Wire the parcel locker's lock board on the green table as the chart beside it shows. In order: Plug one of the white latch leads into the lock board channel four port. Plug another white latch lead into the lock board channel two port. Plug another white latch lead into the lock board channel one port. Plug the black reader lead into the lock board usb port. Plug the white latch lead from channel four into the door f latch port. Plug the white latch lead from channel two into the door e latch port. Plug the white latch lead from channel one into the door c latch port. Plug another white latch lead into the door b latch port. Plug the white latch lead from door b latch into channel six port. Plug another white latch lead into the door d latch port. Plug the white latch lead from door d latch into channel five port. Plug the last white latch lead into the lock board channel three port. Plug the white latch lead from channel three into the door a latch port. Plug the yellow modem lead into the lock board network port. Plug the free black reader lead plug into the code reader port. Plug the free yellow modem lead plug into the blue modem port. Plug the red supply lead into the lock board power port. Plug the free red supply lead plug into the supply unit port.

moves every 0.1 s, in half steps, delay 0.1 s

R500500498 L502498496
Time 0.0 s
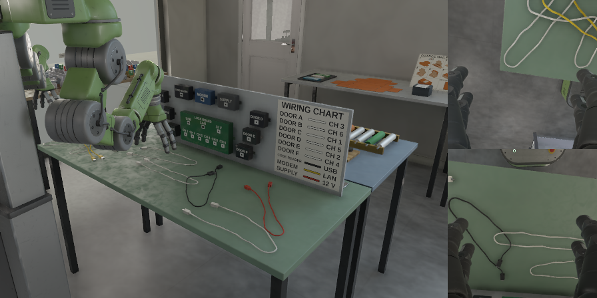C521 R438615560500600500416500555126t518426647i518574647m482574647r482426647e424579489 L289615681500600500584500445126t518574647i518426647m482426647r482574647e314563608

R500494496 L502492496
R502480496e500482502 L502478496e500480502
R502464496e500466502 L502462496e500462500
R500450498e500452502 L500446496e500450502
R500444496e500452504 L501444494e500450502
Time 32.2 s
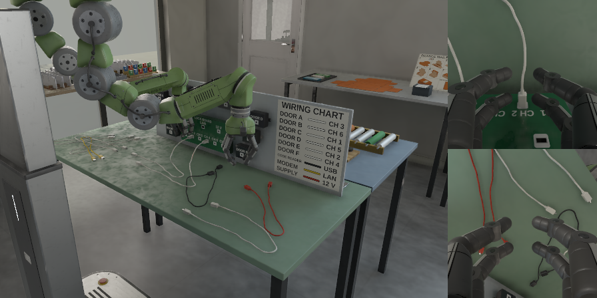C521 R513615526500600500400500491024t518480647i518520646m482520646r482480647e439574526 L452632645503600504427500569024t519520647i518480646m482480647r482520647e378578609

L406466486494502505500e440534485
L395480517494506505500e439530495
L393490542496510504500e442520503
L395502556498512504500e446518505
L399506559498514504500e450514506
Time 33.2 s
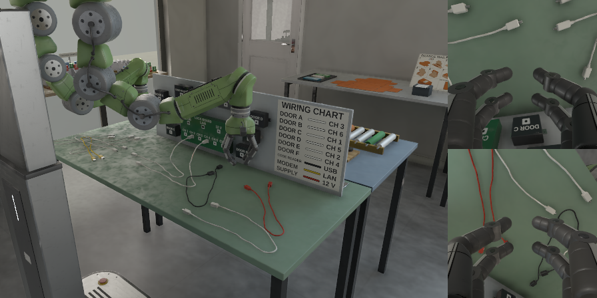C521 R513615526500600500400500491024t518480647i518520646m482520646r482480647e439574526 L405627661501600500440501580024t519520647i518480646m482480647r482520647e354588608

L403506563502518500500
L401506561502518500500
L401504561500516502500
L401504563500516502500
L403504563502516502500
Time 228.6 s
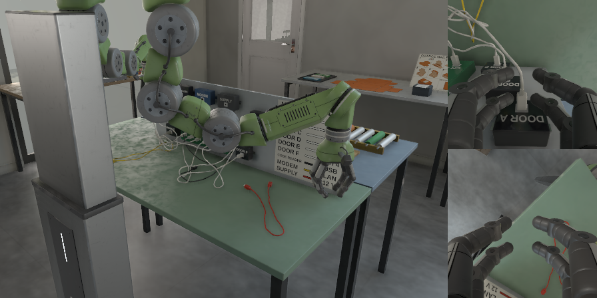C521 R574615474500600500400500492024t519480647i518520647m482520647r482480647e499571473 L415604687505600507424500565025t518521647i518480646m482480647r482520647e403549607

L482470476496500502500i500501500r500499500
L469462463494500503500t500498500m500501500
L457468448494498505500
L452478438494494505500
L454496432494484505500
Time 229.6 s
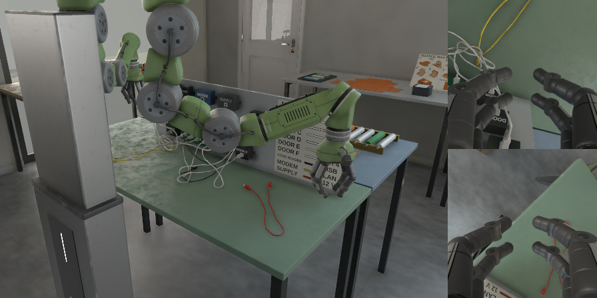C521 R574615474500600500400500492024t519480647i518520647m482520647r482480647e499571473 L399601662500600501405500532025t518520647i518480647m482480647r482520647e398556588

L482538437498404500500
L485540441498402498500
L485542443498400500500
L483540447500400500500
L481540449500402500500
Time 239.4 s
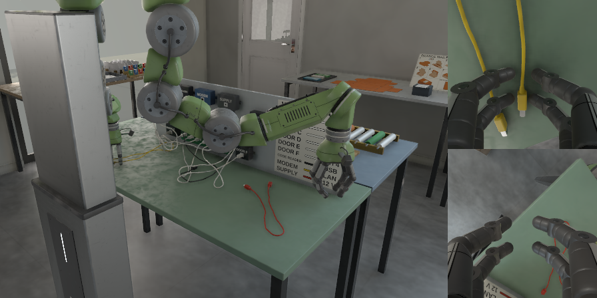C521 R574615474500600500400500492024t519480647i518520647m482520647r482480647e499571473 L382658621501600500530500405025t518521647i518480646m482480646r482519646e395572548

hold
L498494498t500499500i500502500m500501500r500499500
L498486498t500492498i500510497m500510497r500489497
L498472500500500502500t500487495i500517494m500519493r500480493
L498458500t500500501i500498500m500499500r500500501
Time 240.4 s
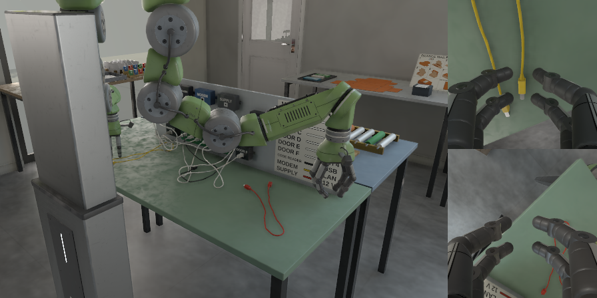C521 R574615474500600500400500492024t519480647i518520647m482520647r482480647e499571473 L382648621499600500530500405023t518520647i518480647m482481647r482520647e395569547

hold
hold
L496500500
L494500505 B499498500
L493498509 B499495500
L491498511 B498492500
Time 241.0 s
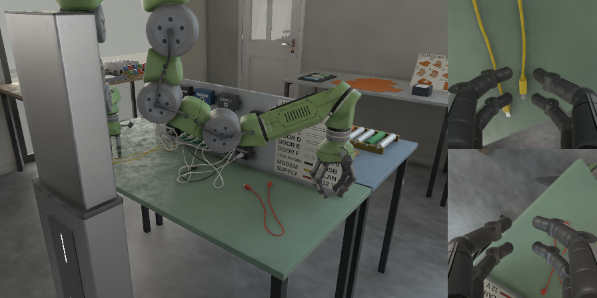C521 R574615474500600500400500492024t519480647i518520647m482520647r482480647e499571473 L382648621500600499530499405024t518520647i518480647m482480647r482520647e395569547

L489498513 B497490500
L487498517 B496488500
L484496522 B496487500
L482498524 B496486500
L482500526 B496485500
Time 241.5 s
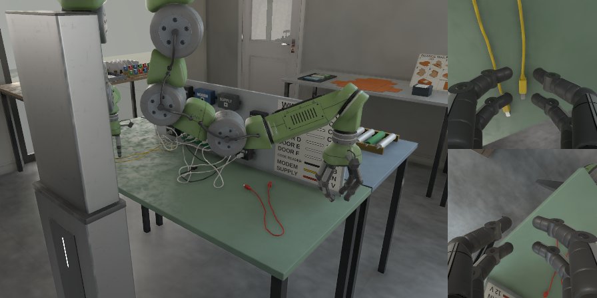C521 R577615469500600500400500492024t519480647i518520647m482520647r482480647e502571468 L382648621500600499530500405024t518520647i518480647m482480647r482520647e397569547

L480500528 B496484500
L480500526 B496484500
L480498526 B496485500
L482498524 B496485500
L484498522 B496486500
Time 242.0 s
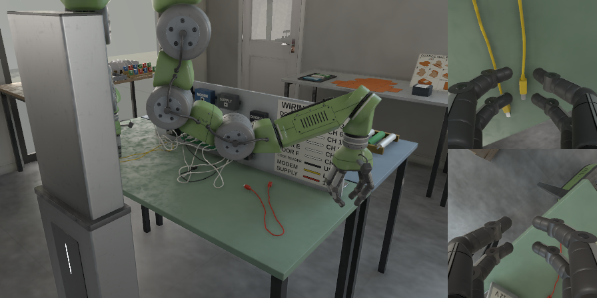C521 R582615461500600500400500492024t519480647i518520647m482520647r482480647e507571460 L382648621499600499530500405024t518520647i518480647m482480647r482520647e400569548

L486500519 B496488500
L485498517 B497490500
L487500513 B497492500
L491500511 B498494500
B499496500
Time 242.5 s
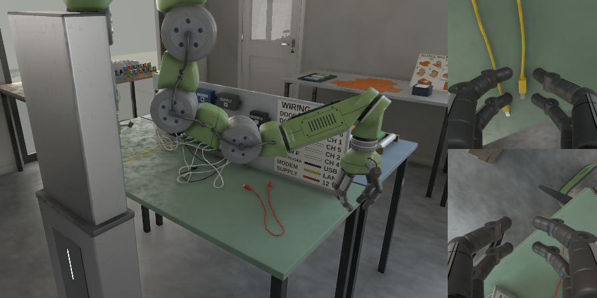C521 R585615457500600500400500492024t519480647i518520647m482520647r482480647e510571456 L382648621499600499530500404024t518520647i518480647m482480647r482520647e401568548

L496500500
hold
L498500500
hold
hold
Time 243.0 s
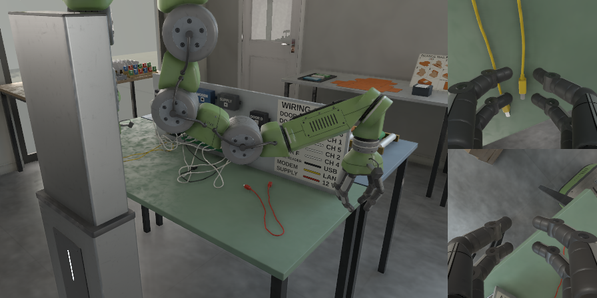C521 R585615457500600500400500492024t519480647i518520647m482520647r482480647e510571456 L382648621499600500530500405024t518520647i518480647m482480647r482520647e401568548

hold
L501502492504500502500t500498500i500502500m500501500r500499500
L505508486508500501500t500495500i500505500m500505500r500495500
L510516475512498503500
L511520469516498505500t500499500i500502500m500501500r500499500
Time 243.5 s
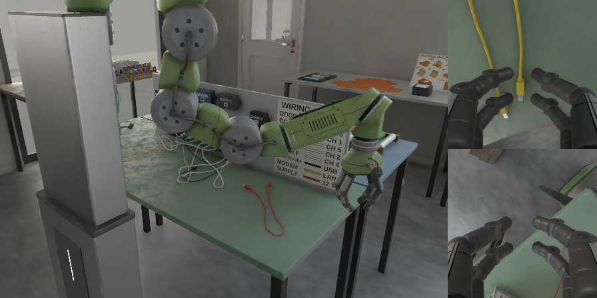C521 R585615457500600500400500492024t519480647i518520647m482520647r482480647e510571456 L383650619499600503530503405018t518517647i518483647m482482647r482518647e402569546

L513524465519498506500t500494498i500509497m500508497r500492497
L511526469519498506500t500499500i500501500m500502500r500499500
L508522479516498505500
L503518490510498503500i500497501
L500510496
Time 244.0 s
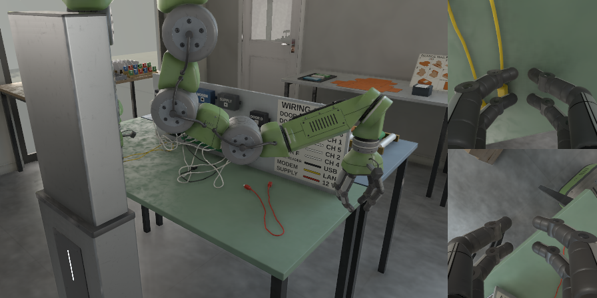C521 R585615456500600500400500492024t519480647i518520647m482520647r482480647e510571456 L386655613494598518531519407011t518514647i518486647m482486646r482514646e406574530

L498504498502500500500
hold
hold
L496498504
L495498510
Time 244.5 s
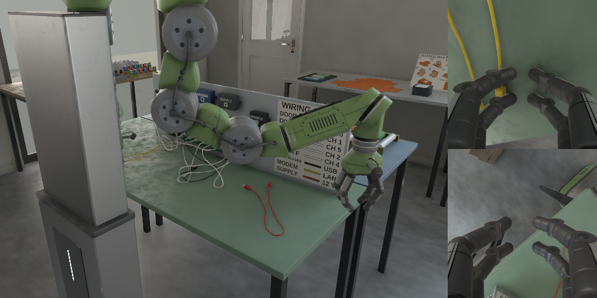C521 R585615457500600500400500492024t519480647i518520647m482520647r482480647e510571456 L386656613494598519531520407013t518514647i518485647m482485647r482515646e406574529

L493498513
L493496513
L495496510
L495494510
L495494508
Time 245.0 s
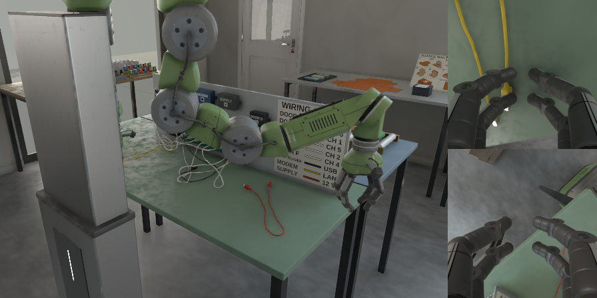C521 R585615457500600500400500492024t519480647i518520647m482520647r482480647e510571456 L385656616494598519531520407013t518514647i518485647m482486647r482515646e406574532

L495494508500502500500
L495496508500504500500
L495498507500506500500
L494500505502506500500
L496500504506504501500
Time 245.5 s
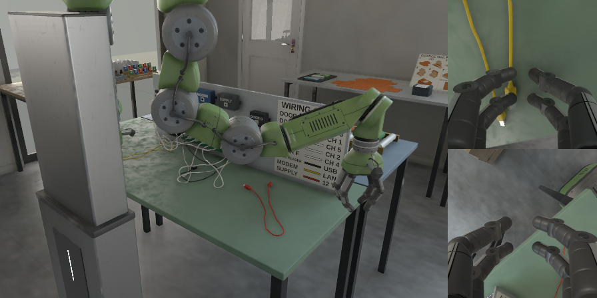C521 R585615457500600500400500492024t519480647i518520647m482520647r482480647e510571456 L383655619494598519528520406013t518514647i518485647m482486647r482515646e405574534

L497500506508504501500
L496502504510504503500
L494504505510504503500
L496504502510504503500
L496502502
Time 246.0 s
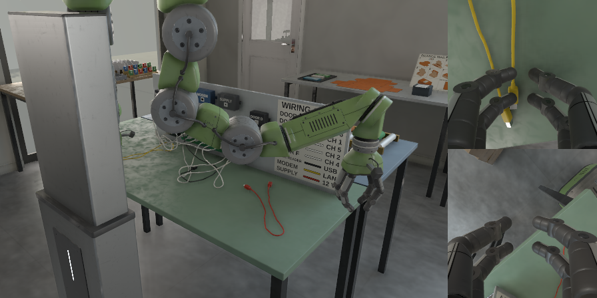C521 R585615457500600500400500492024t519480647i518520647m482520647r482480647e510571456 L383655620493596527525527407013t518514647i518485647m482486647r482515646e405575532

hold
hold
hold
hold
L498498504t500501500i500499500m500499500r500501500
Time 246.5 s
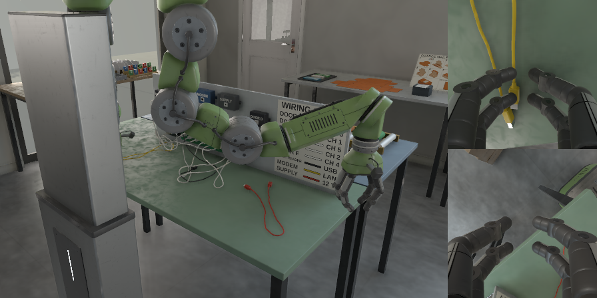C521 R585615457500600500400500492024t519480647i518520647m482520647r482480647e510571456 L383656621493596528524529407013t518514647i518485647m482486647r482515646e406575531

L497498510t500502500i500498500m500498500r500502500
L495500512496502498500
L495502512490502497500
L495504510484500495500
L495504510479500494500
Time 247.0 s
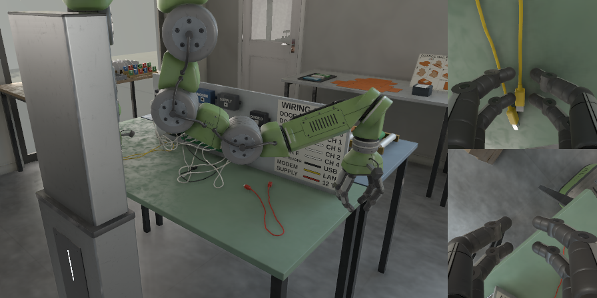C521 R585615457500600500400500492024t519480647i518520647m482520647r482480647e510571456 L382656623494597522524523406017t518516647i518484647m482484647r482517646e404575537

L495506508477500494500
L495506508477500494500
L498508504477500494500
L498506502479500494500
L498506500486500495500
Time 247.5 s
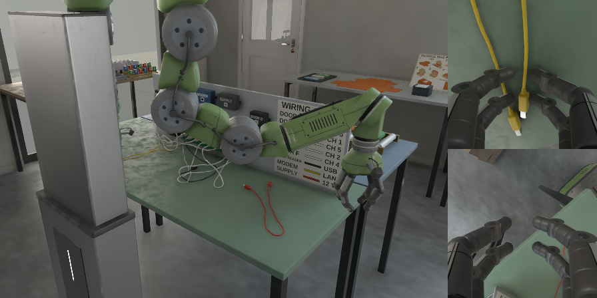C521 R585615457500600500400500492024t519480647i518520647m482520647r482480647e510571456 L381658625499600503524503403016t518516646i518483647m482484647r482516646e400571552

L500504498
Lt500501500
hold
hold
L500496496
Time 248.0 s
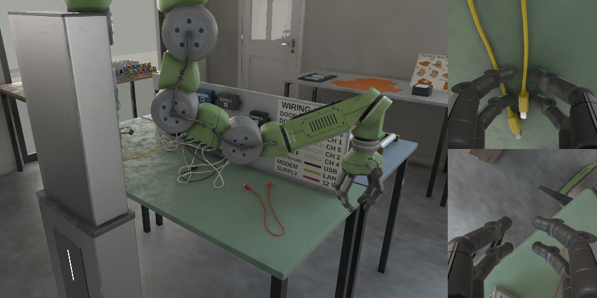C521 R585615457500600500400500492024t519480647i518520647m482520647r482480647e510571456 L381658625500600500525500403017t518516646i518484647m482484646r482516646e399570554

L500486496r500500501
L498472498
L498464500500500502500
L498468500
L500476500r500500499
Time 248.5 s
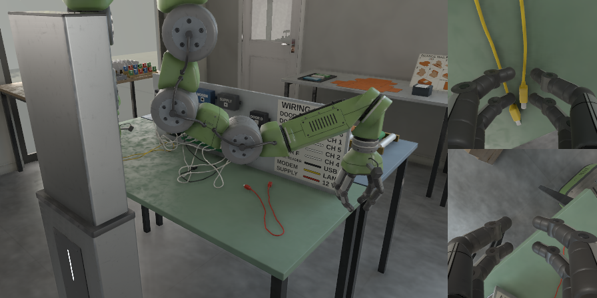C521 R585615457500600500400500492024t519480647i518520647m482520647r482480647e510571456 L381652625500600500524500403017t518517646i518484647m482484646r482517647e400569553

L500488498
hold
hold
hold
Lt500509500i500490500m500515495r500513500
hold
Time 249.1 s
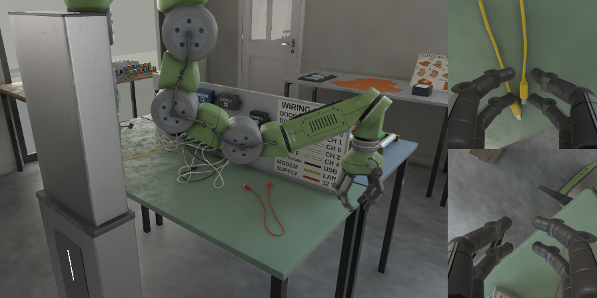C521 R585615457500600500400500492024t519480647i518520647m482520647r482480647e510571456 L381650625500600500524500403020t518518647i518482647m482486646r482518646e400568552

Lt500508500r500513500
Lm500506498r500508500
Li500499500
Lr500503500
hold
hold
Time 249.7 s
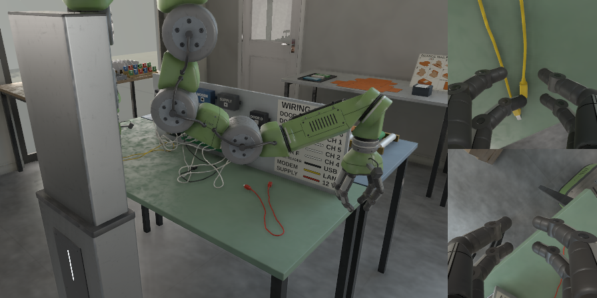C521 R585615457500600500400500492024t519480647i518520647m482520647r482480647e510571456 L381650625500600500524500403036t518526647i518474647m482499642r482533646e400568552

hold
L498502502
L498506504498498502500
L497512508499498506500
L495516514499498508500
L497522512499496508500
L497520510499496508500
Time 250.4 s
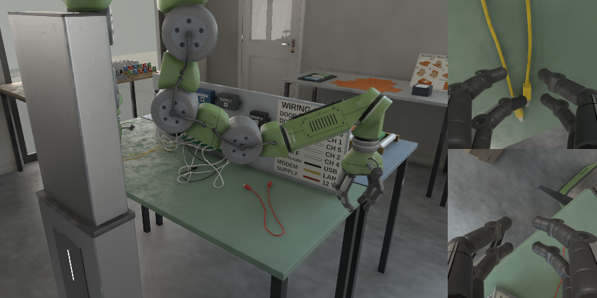C521 R585615457500600500400500492024t519480647i518520647m482520647r482480647e510571456 L381653627495600499526500403036t518526647i518474647m482499642r482533646e400568557

L498518504499498508500
L498512500499498506500
L501506494
L501498490
L503496488500500502500
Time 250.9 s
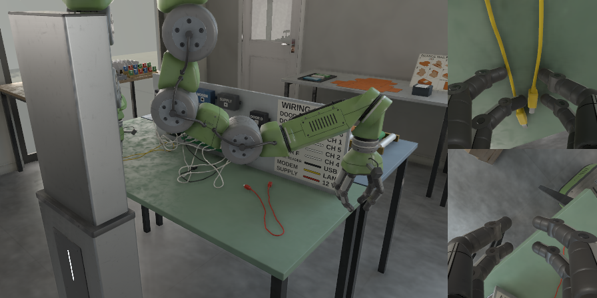C521 R585615457500600500400500492024t519480647i518520647m482520647r482480647e510571456 L381657628491600497528500404036t518526647i518474647m482499642r482533646e401569558

L503496488499500506500
L505496488497500510500
L505496486497500510500
L503496488497500508500
L503496490499498508500
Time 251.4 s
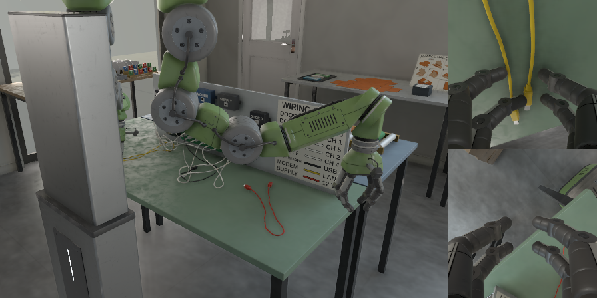C521 R585615457500600500400500492024t519480647i518520647m482520647r482480647e510571456 L381656625485599496528500404036t518526647i518474647m482499642r482533646e402570555

L503498488497496510500
L503498490497496510500
L501498492497498508500
L501500492497498508500
L501502492497498508500
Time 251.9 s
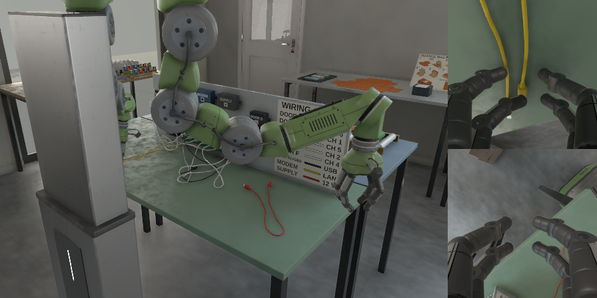C521 R585615457500600500400500492024t519480647i518520647m482520647r482480647e510571456 L382656622476597492530500405036t518526647i518474647m482499642r482533646e405570555

L501504492499496508500
L501504492499496508500
L501506492497498508500
L501506494495500508500
L499508494495500508500
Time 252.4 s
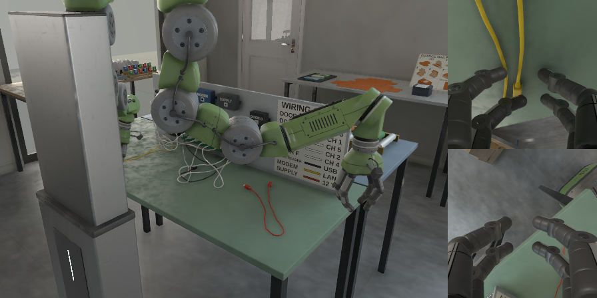C521 R585615457500600500400500492024t519480647i518520647m482520647r482480647e510571456 L382656621469595490532501405036t518526646i518473646m482499642r482533646e406570556

Lt501502501
L497508494498500502500i500502501
Lt501503501
hold
L499510494
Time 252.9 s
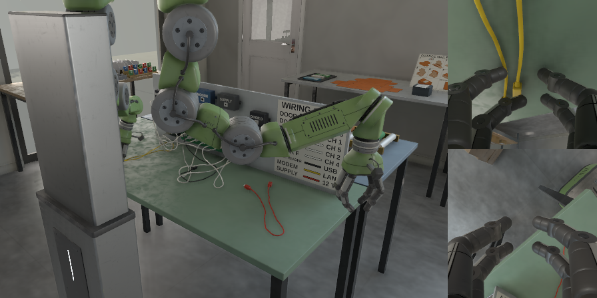C521 R585615457500600500400500492024t519480647i518520647m482520647r482480647e510571456 L383656621466594489532501405036t519525646i518474647m482499642r482533646e407570556

hold
L497506494499500494500
L495496494504500478500
L492482499511500461500t499500500i500500499
L490470503516500452500
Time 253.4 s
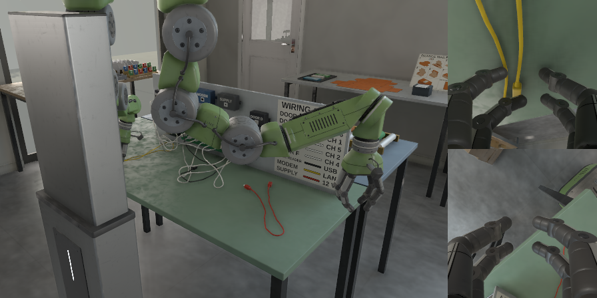C521 R585615457500600500400500492024t519480647i518520647m482520647r482480647e510571456 L383656621472596490533500405037t519528647i518474647m482499642r482533646e405570555

L490468503514500457500
L492480501508500473500t500499500i500499500
hold
hold
hold
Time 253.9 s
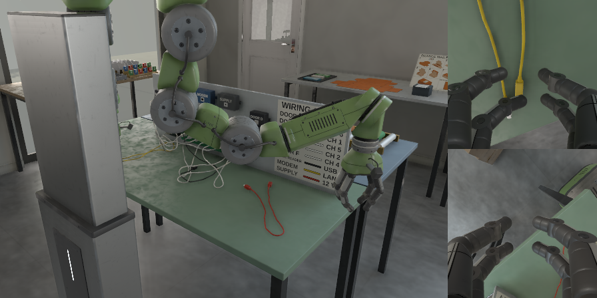C521 R585615456500600500400500492024t519480647i518520647m482520647r482480647e510571456 L382651622500600499532499405036t518526647i518474646m482499642r482533646e400568550

hold
L498500502502500498500
L497502506503502494500
L497508512505504490500
L497512514507506485500
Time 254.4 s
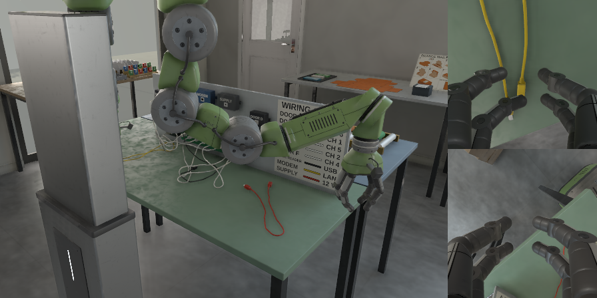C521 R585615457500600500400500492024t519480647i518520647m482520647r482480647e510571456 L382651623502600500532499405036t518526647i518474646m482499642r482533646e400568551

L495516516507506483500
L495518512507504483500
L495516507505504488500
L498510500505502492500
L499504494
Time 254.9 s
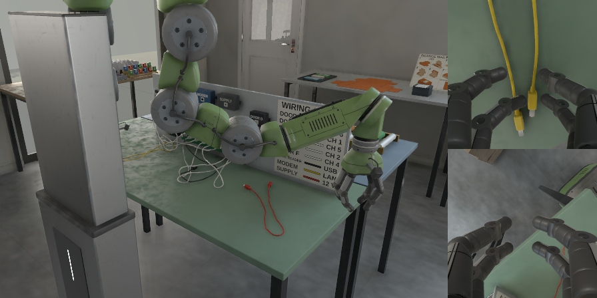C521 R585615457500600500400500492024t519480647i518520647m482520647r482480647e510571456 L381656626515599504527500404036t518526647i518474646m482499642r482533646e396569555

L503500488502500498500
L503496488500500500500
L503496486498500504500
L503494488499500506500
L505494488497500508500
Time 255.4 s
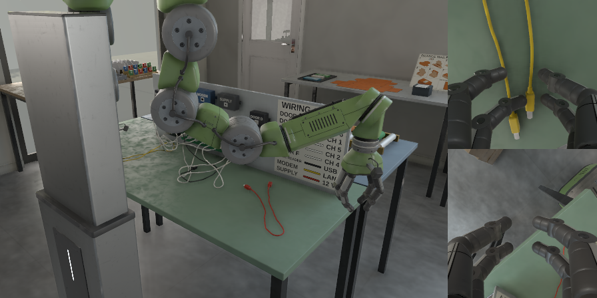C521 R585615457500600500400500492024t519480647i518520647m482520647r482480647e510571456 L382656624516599505527501404036t518526647i518474646m482499642r482533646e397569552

L503496488497500508500
L503496488497500508500
L503496490499498508500
L503498490499498508500
L503500490497498508500
